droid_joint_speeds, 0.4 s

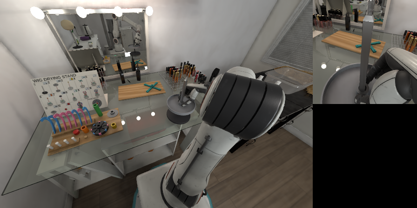R joints 55 5 112 27 84 -90, 457 -224 137, 1 50 -87, 100 0 2, 11, tips 23 46 176, 21 94 178, 9 64 89, -15 61 79, -31 60 72. Torso joints 317. Base. Camera 18 127 632, 68 -25 -69, -34 -94 0

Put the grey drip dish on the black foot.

[0.00, 0.24, 0.18, 0.26, -0.30, -0.27, 1.00, 0.000, 0.000, 0.000, 0.000, 0.000, 0.000, 0.000, 0.000, 0.000, 0.000, 0.000, 0.000, 0.000, 0.000, 0.000, 0.000, 0.000, 0.000, 0.000]
